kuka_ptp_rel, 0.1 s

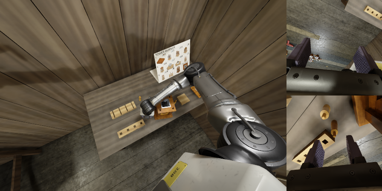R joints 62 46 -108 117 53 -68 126, 346 -193 918, -1 0 -100, -69 -73 1, 50. L joints 160 68 -127 114 124 -108 44, 352 380 1467, 0 0 -100, 0 -100 0, 94. Torso joints 516. Base. Head -40 63. Camera 208 -41 1646, 35 -29 -89, -65 -76 0

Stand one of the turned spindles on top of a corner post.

R: PTP_REL {A1 -0.10, A2 -0.08, A3 0.01, A4 -0.30, A5 0.00, A6 0.16, A7 -0.16}
